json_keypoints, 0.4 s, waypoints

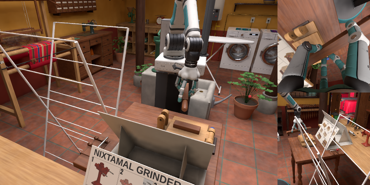R 433 140 200, 2 -2 -100, -9 100 -2, 26, tips 0 -22 146, 89 -29 145, 11 17 146, -12 17 145, -89 -29 145. Base. Camera 1343 195 649, -84 -30 -45, -33 94 0
{"arm": {"points": [430.5, 142.8, 320.4, 435.2, 117.6, 200.9, 431.0, 163.3, 199.9], "thumb": [0.0, -21.6, 146.3], "index": [89.0, -28.8, 144.8], "middle": [11.3, 17.3, 145.7], "ring": [-11.5, 17.2, 145.4], "little": [-89.3, -29.0, 144.6]}, "base": [0.0, 0.0, 0.000]}

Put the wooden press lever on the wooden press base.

{"arm": {"points": [463.2, 156.6, 330.5, 479.3, 140.9, 211.7, 462.8, 166.9, 210.0], "thumb": [0.0, -1.6, 134.3], "index": [89.1, -28.7, 144.7], "middle": [12.3, 1.2, 138.8], "ring": [-12.6, 1.1, 138.4], "little": [-89.4, -29.0, 144.5]}, "base": [-0.2, -0.1, 0.000]}
